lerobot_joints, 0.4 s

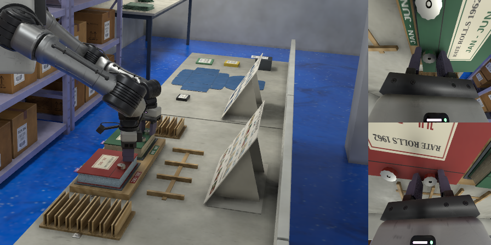R joints 65 27 -109 102 59 -67 -91, 401 -87 87, 0 0 -100, 6 100 0, 36. L joints 45 30 -70 85 53 -82 107, 508 166 87, 0 0 -100, -83 56 0, 36. Torso joints 499. Base. Camera 180 -1899 862, 21 92 -33, 98 -20 6
{"right_j1.pos": 64.9, "right_j2.pos": 27.0, "right_j3.pos": -109.1, "right_j4.pos": 102.2, "right_j5.pos": 59.2, "right_j6.pos": -67.2, "right_j7.pos": -90.8, "right_grip.pos": 39, "left_j1.pos": 45.2, "left_j2.pos": 30.3, "left_j3.pos": -70.3, "left_j4.pos": 85.2, "left_j5.pos": 52.9, "left_j6.pos": -81.7, "left_j7.pos": 107.0, "left_grip.pos": 38, "t1.pos": 499.4, "forward.pos": 0.0, "left.pos": 0.0, "turn_left.pos": 0.0}

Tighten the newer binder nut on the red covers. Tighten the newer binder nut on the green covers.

{"right_j1.pos": 70.6, "right_j2.pos": 24.9, "right_j3.pos": -116.7, "right_j4.pos": 102.4, "right_j5.pos": 62.0, "right_j6.pos": -61.9, "right_j7.pos": -127.0, "right_grip.pos": 0, "left_j1.pos": 41.0, "left_j2.pos": 28.7, "left_j3.pos": -63.4, "left_j4.pos": 85.3, "left_j5.pos": 48.6, "left_j6.pos": -85.5, "left_j7.pos": 143.9, "left_grip.pos": 0, "t1.pos": 498.5, "forward.pos": 0.0, "left.pos": 0.0, "turn_left.pos": 0.0}
